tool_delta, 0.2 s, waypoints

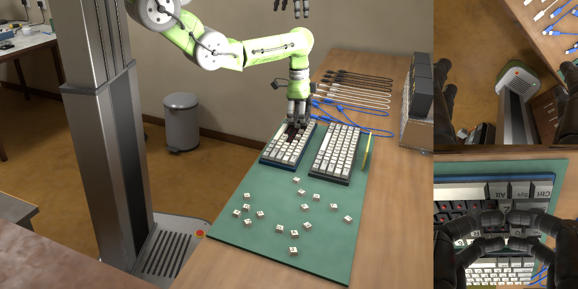R 273 535 1019, 13 99 -6, 43 0 90, 3, tips 18 -9 130, 18 10 130, -18 9 131, -18 -9 130. L 276 263 1387, 0 100 0, 39 0 -92, 126, tips 18 74 147, 18 -74 147, -18 -74 147, -18 74 147. Base. Camera 1378, 0 52 85, 100 0 0

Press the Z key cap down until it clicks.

R501500507500500500501t500500500i500500500m500501500r500500500 L500500500 B500500500
